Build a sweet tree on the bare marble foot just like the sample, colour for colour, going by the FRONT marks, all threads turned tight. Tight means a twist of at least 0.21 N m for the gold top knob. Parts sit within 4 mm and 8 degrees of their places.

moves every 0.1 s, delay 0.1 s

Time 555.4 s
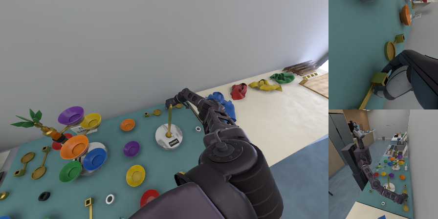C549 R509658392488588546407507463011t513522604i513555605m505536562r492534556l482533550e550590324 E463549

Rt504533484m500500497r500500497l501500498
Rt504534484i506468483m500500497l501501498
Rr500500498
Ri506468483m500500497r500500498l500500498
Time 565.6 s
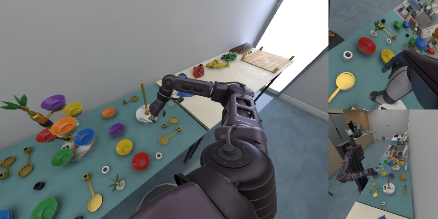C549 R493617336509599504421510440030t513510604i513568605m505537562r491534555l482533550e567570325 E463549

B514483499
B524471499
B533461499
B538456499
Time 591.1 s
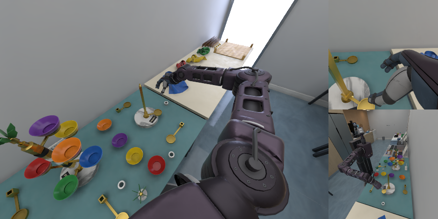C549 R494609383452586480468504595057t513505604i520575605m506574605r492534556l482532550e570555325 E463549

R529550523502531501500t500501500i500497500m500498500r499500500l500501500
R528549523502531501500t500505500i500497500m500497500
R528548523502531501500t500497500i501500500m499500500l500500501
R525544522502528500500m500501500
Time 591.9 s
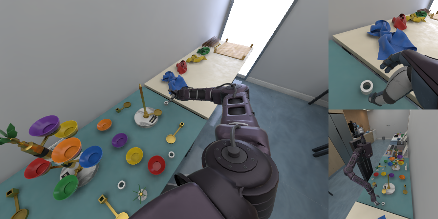C549 R512641400450585517534501594054t512506605i521573605m505573605r491534556l482533550e565570326 E463549

R502503501
hold
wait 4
R500499500
hold
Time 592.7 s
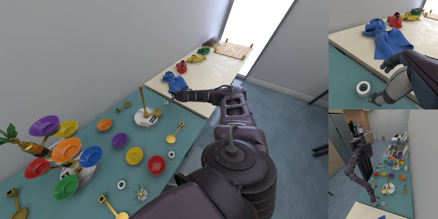C549 R513643401451585520538500592054t512506605i520573605m505573605r491534556l482533550e564572326 E463549

hold
hold
R497503500t500504500i500496500m500496500
R494508501t500509500i500495500r501500499l500500499
R489517502t500503500i500497500r501500500l501500500e483510505
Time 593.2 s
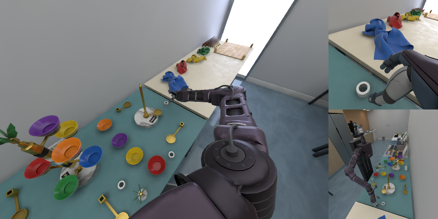C549 R513643402451585520538500592052t513507605i520572605m505572605r491534556l482533550e563572326 E463549

R486523504t501511499i500494500m500494499r500500499l500500499
R484526505t500498500i501500500m500499500r500500501l500499500
R485525505500501499500i500501500m500501500
R487521504
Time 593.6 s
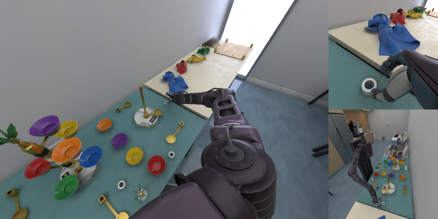C549 R508652403451585520538500593040t513514605i520567605m505567605r492534555l482533550e554579328 E463549

R490516502i500501500
R493510501500500500500l500501500
R495506501
hold
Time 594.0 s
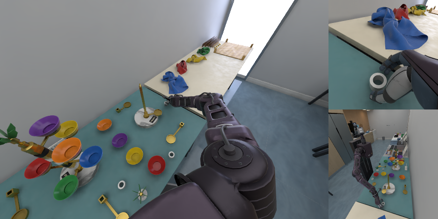C549 R505658405451585520539500592046t512510605i520568605m505569605r492534556l482532550e549583328 E463549

hold
hold
Rt500505500i500495500m500495500
hold
Rt500505500i500495500m500495500
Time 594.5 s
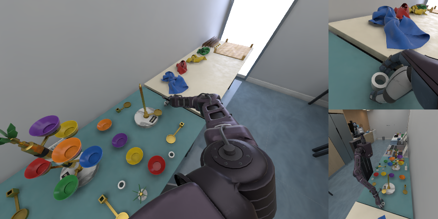C549 R504659405451585520538500592044t513511605i520567605m505567605r492534556l482533550e547584328 E463549

Rt500504500i500495500m500496500
Rt500504500i500495500m500496500
Rt500505500i500495500m500496500
Rt500505500i500495500m500496500
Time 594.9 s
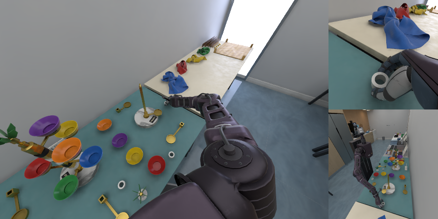C549 R504659405451585520538500592032t513517605i520560605m505561605r492534556l482533550e547584328 E463549

Rt500502500i500499500m500500501r500500499
Rt501509498i499496499m500497499l501500499
Rt501516496i499493498m500494498r500500497l501500498
Rt501519495i499491498m500492497
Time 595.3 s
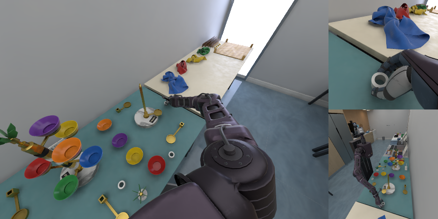C549 R504658405451585520538500592028t513519605i520559606m505560605r492534555l482533549e547584328 E463549

Rr500500497l500500498
Rt502519495i499489497m499490497l500500498
Rr500500498
Rr500500498l500500498
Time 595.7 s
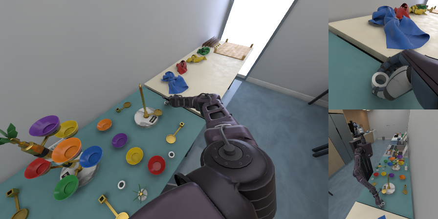C549 R504659405451585520538500592027t512519605i521558605m505559605r492534552l482533546e547584328 E463549

hold
R500497499m500491497r500500498l500501498
R500493499
R500484499r500501498l500501498
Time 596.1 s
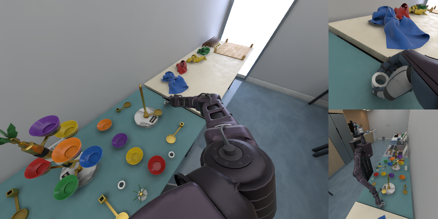C549 R504658405451585520538500592027t513519605i521558605m505559605r492534549l482534544e548583328 E463549

R500474499
R499462498
R498451497500499500500e522469504
R494442493500497500500r499501499l500501500e525464502
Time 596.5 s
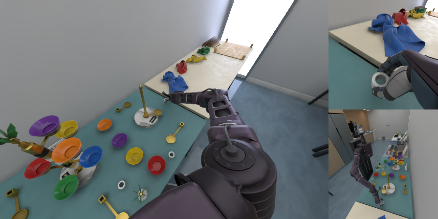C549 R504648405451585520539500592027t513519605i521558605m505559605r492535548l482535543e552578329 E463549

R489437488500495500500e525464499
R483436480500491500500
R477437473500488500500
R472439467500485500500
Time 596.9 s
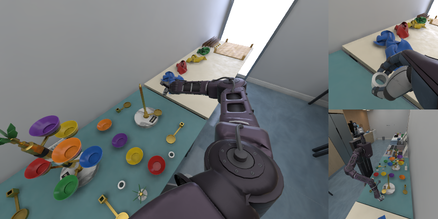C549 R499623399450585516530500595027t513519605i521558605m505559605r491536547l482535543e563563328 E463549

R469440465500484500500
R468440464499483501500
R468441464499483500500
R468442464500484500500e502480501
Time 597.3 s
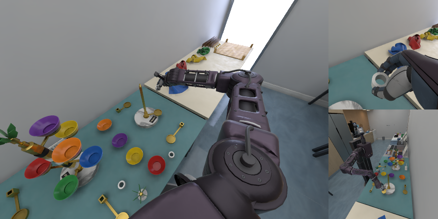C549 R489604387448585507513500599027t513519605i521558605m505559605r491536547l482535543e567558327 E463549

R467444464500484500500
R470452468500485501500
R473462473499487500500
R480476481499491500500
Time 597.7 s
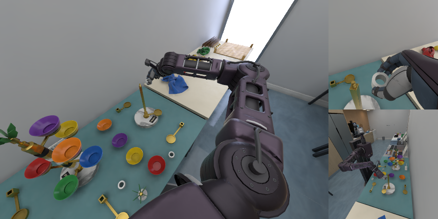C549 R478584375447585497494500600027t513519605i521558605m505559605r491536547l482535543e567551328 E463549

R486487488500495500500
R492496494
R497499497500499500500
hold
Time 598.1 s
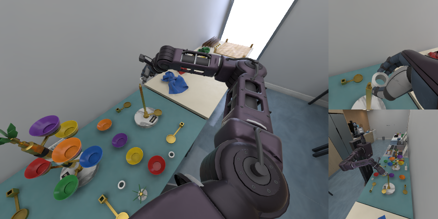C549 R474580371448585494487500599027t513519605i521558605m505559605r491536547l482535543e564550329 E463549

hold
hold
R496501499
R492503498500500499500
R487505497500500497500
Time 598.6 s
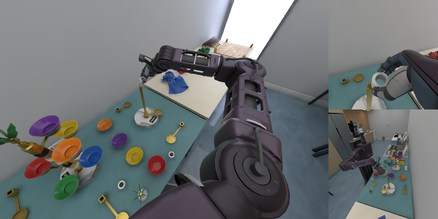C549 R473580370448585493487500599027t513519605i521558605m505559605r491536547l482535543e563550329 E463549

R485506497501500496500
R487507498
R492509498
R497509498500500499500
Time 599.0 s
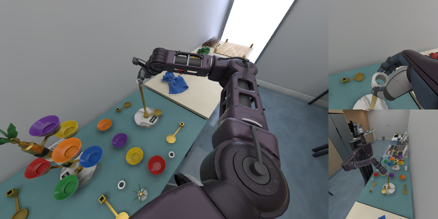C549 R469583370451587494487500599027t513519605i521558605m505559605r491536547l482535543e559550331 E463549

R499507498
hold
R499501499
hold
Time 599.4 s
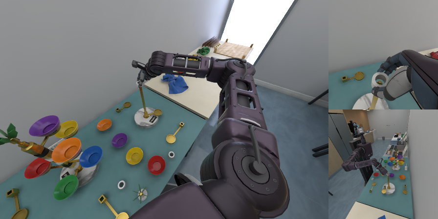C549 R468585370452587493487500599027t513519605i521558605m505559605r491536547l482535543e558551332 E463549

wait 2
R500500499
R500503498
R500505498
R500506498
R500506499
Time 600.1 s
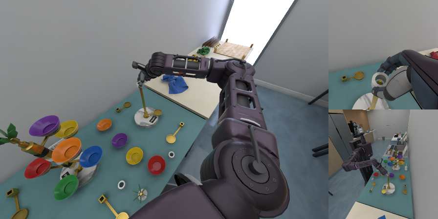C549 R468587370452587493487500599027t513519605i521558605m505559605r491536547l482535543e559551331 E463549

R500506499
R499505499
R499503499
hold
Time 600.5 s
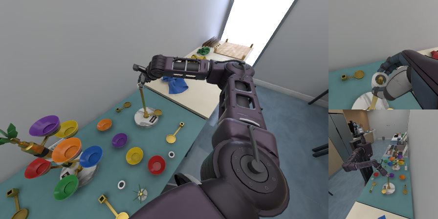C549 R468589370452587493487500599027t513519605i521558605m505559605r491536547l482535543e559552331 E463549

hold
hold
R500505498
R500512498
R500525498
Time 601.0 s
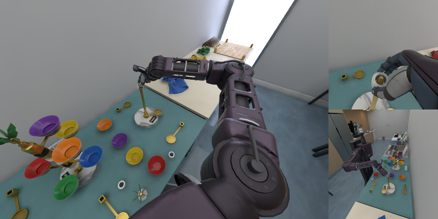C549 R468589370452587493487500599027t513519605i521558605m505559605r491536547l482535543e558552331 E463549

R500536499
R499546499e498515500
R499551499e495515501
R500552499
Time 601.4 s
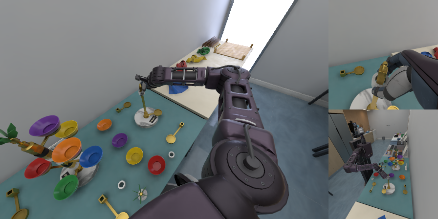C549 R468604370452587493487500599027t513519605i521558605m505559605r491536547l482535543e557558332 E463549

R500552499
R500552499
R500553498
R500550498
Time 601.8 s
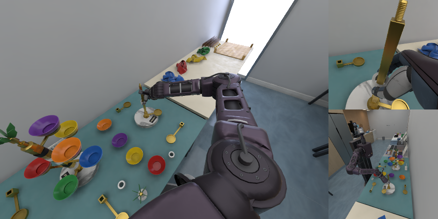C549 R468621370452587493487500599027t513519605i521558605m505559605r491536547l482535543e555564332 E463549

R500546498
R499536499
R500526499
R500515499e496506499
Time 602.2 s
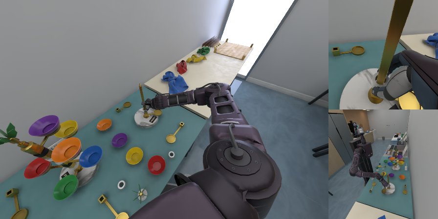C549 R468638369452587493487501599027t513519605i521558605m505559605r491536547l482535543e552573331 E463549

R500508499
hold
hold
R500500499
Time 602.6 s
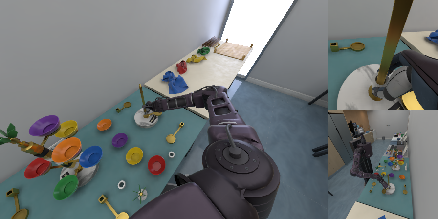C549 R468643370451587493487500599027t513519605i521558605m505559605r491536547l482535543e550575331 E463549

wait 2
Rt501510498i498495499m500495499
Rt499500500i500499500m500499500
Rt500498500i500502500m500502500
Rt500496500i501504500m500504500
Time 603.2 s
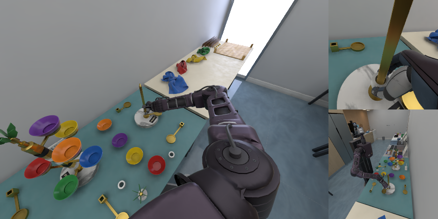C549 R468643370452587493487500599028t513518605i520558605m505559605r491536547l482535543e551575331 E463549

Rt500491500i500511500m500511500r500500501l500500501
Rt500487500i500514500m500513500r500499504l500498504
Rt500491500m500509500r500499503l500499503
Ri499505500r500499505l501498504
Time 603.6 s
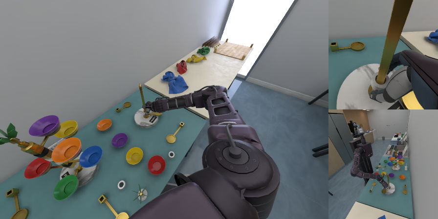C549 R468643370452587493487500599048t513509605i521569606m505570605r491535549l481535544e550575330 E463549

Rr500499504l501499503
Rr500499504
Rr500500502
Rl500500501
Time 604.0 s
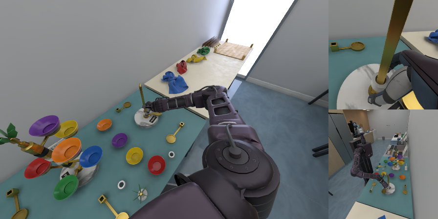C549 R468643370452587493487500599056t513505605i520574606m505573605r491534555l482533550e550575330 E463549

Rl500500501
hold
R501497499
R505495500
R510491500
R517486501
R522482502
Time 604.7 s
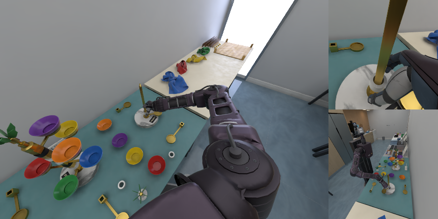C549 R470642370452587493487500599056t513505605i520574606m505573605r491534555l482533550e552574330 E463549

R524481502
R520483502
R515487501
R509492500
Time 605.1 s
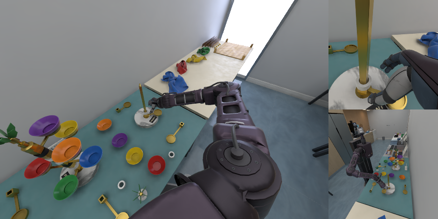C549 R478635371452587494487500599056t513505605i520574606m505573605r491534555l482533550e560569329 E463549

hold
hold
hold
B499500500
B493498500
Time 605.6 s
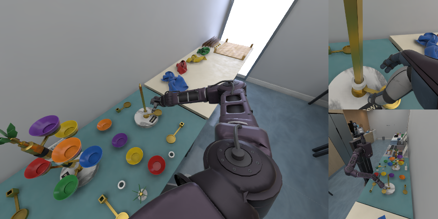C549 R481633371452587493487500599056t513505605i520574606m505573605r491534555l482533550e562568328 E463549

R500499499 B480494500
B466490501
B453487501
B444485501
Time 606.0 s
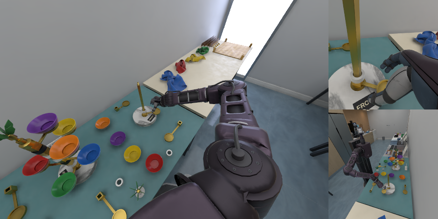C550 R482634371452587493487501599056t513505605i520574606m505573605r491534555l482533550e564567327 E463549

B439484500
B440484500
B443484501
B450486501
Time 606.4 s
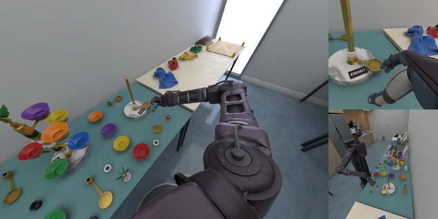C549 R481633371451587493487500599056t513505605i520574606m505573605r491534555l482533550e562568328 E463549

B460489501
B474493500
B488497500
hold
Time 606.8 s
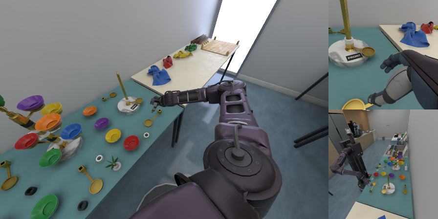C549 R480633372451587494487500599056t513505605i520574606m505573605r491534555l482533550e561568329 E463549

hold
hold
hold
hold
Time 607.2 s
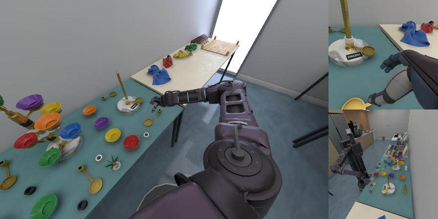C550 R481633371452587493487500599056t513505605i520574606m505573605r491534555l482533550e563568328 E463549

hold
hold
E502500
E518500
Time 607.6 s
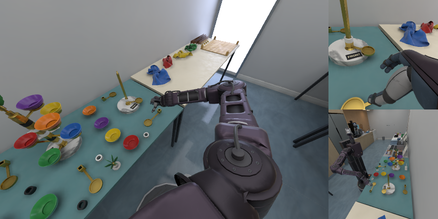C549 R481633371452587493487500599056t513505605i520574606m505573605r491534555l482533550e562568328 E463549

E547500
E583500
E613500
E630500
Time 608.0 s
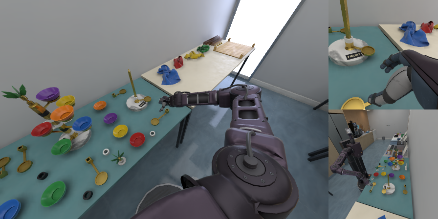C549 R501633373451587500501500600056t513505605i520574606m505573605r491534555l482533550e575568318 E471549

E629500
E611500
E577500
hold
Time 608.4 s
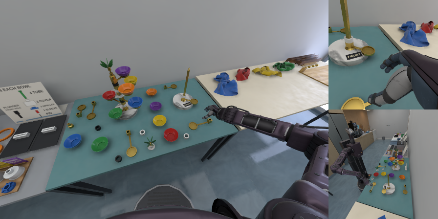C549 R571633354458587525551500586056t513505605i520574606m505573605r491534555l482533550e609568269 E501549

hold
hold
hold
hold
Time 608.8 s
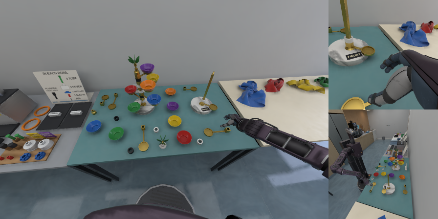C549 R588633342462587531563500578056t513505605i520574606m505573605r491534555l482533550e613568253 E510549

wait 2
Ri500501500m500499500
Rt500496500i498505500m499487495
Rt500491500i496511500m499474483
Rt500487499i495513499m500468466
Rt500489498i495509498m501478465
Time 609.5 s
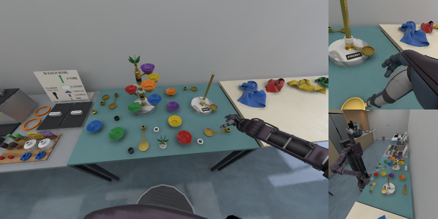C549 R588633342462587531563500578057t512498605i517583606m504552593r491534555l482533550e613568253 E510549

hold
hold
Rm500500497
Rt500502500i500499500
R494500500500499500500t500517501i500488501m500500499
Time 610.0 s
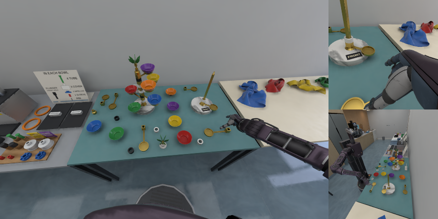C549 R588633342462587531563500578060t513490603i513589604m505537563r491534555l482533550e613568253 E510549

R487500500500497500500i500488501
R473501502500495501500t500514501i500486501
R460502503499492501500t500502500i500496500
R444504504499489501500t500507500i500492500m500500499r500500499
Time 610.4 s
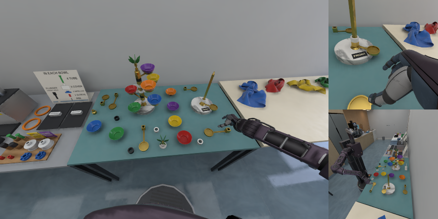C549 R580634343459587528558501581036t513507605i513573605m505537563r491534555l482533550e612569256 E510549

R434505504498486501500t500504500i500495500m500500499r501500500e487509526
R426506505498484502500m500499500r500500501e482511532
R424506505498484502500t500503500i500495500m500500501r500500501e479510535
R424506505499484502500t501510499i501488499m500500498r500500498l500500499e475513535
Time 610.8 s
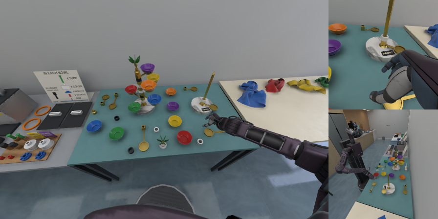C549 R558636344454587519544504589029t512511605i513568605m505536562r492534556l482533550e608572263 E510549

R423505505499484502500t500504500i500496500m500501500r500500499l501500500e471512537
R424505505498485502500t500497500i499504500e467512537
R424505505498485502500m500500501r500500501l500500501e463510538
R425506505498485501500e459509537
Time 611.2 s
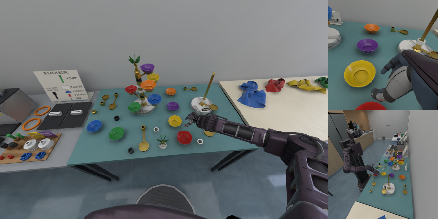C549 R530638345449586508526507596025t513514604i513565605m505537562r492534555l483533550e597577277 E510549

R424505505498484501500e455506536
R423505505498484501500e450504535
R424505505498484501500e446502532
R429505505498485501500e446500528
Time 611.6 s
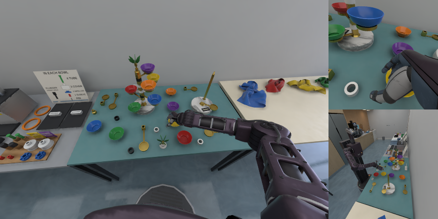C549 R502640347448585495505510599028t513511604i512567605m505537562r492534555l482533550e581579291 E510549

R437504504498487501500e449498522
R450503503499490501500e457498516
R464502502500493501500e468498510
R479501501500496500500
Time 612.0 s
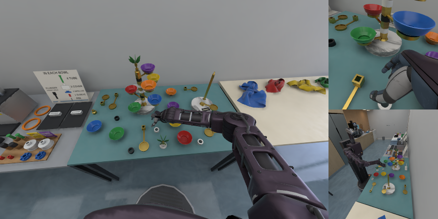C549 R480642348449584484489512599028t513511604i512567605m505537562r492534555l482533550e562579299 E510549

hold
hold
hold
R499499499
Rt500502500i500499500
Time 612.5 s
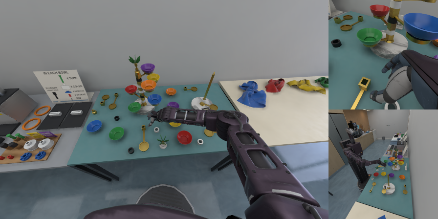C549 R476642348449584483487512598028t513511604i512567605m505537562r492534555l482533550e557579301 E510549

R497502499t500505500i500497500
R495506499t500510499i501491499m500500498r500500499l500500499
R491514499t500504500i500496500m500499500r499500500
R486522499t501510499i501490499m500500499r500500498l500500498
